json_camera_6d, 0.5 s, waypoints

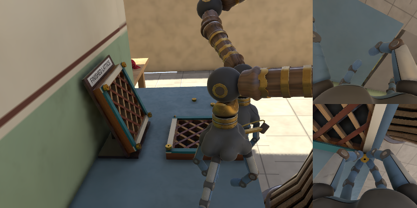R 321 158 1140, 9 90 42, 78 20 -60, 18, tips 0 -19 179, 19 0 179, 0 19 179, -20 0 178. L 183 210 804, 9 90 42, 85 15 -51, 33, tips 0 26 163, 146 0 157, 0 -26 162, -146 0 158. Base. Camera 713, -9 -90 -42
{"right": {"position": [0.321, 0.158, 1.140], "rotation": [0.624, -0.380, 0.683, 0.776, 0.198, -0.598], "gripper": 0.018, "thumb": [0.000, -0.019, 0.179], "index": [0.019, 0.000, 0.179], "middle": [0.000, 0.019, 0.179], "ring": [-0.020, 0.000, 0.178]}, "left": {"position": [0.183, 0.210, 0.804], "rotation": [0.524, -0.404, 0.750, 0.847, 0.154, -0.509], "gripper": 0.033, "thumb": [0.000, 0.026, 0.163], "index": [0.146, 0.000, 0.157], "middle": [0.000, -0.026, 0.162], "ring": [-0.146, 0.000, 0.158]}, "base": [0.000, 0.000, 0.000]}

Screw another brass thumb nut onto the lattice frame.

{"right": {"position": [0.321, 0.159, 1.142], "rotation": [0.990, -0.036, -0.134, -0.105, 0.431, -0.896], "gripper": 0.003, "thumb": [0.000, -0.008, 0.173], "index": [0.004, -0.001, 0.171], "middle": [0.000, 0.003, 0.171], "ring": [-0.005, 0.000, 0.170]}, "left": {"position": [0.183, 0.210, 0.804], "rotation": [0.524, -0.404, 0.750, 0.847, 0.154, -0.509], "gripper": 0.033, "thumb": [0.000, 0.026, 0.163], "index": [0.146, 0.000, 0.157], "middle": [0.000, -0.025, 0.162], "ring": [-0.146, 0.000, 0.158]}, "base": [0.000, 0.000, 0.000]}
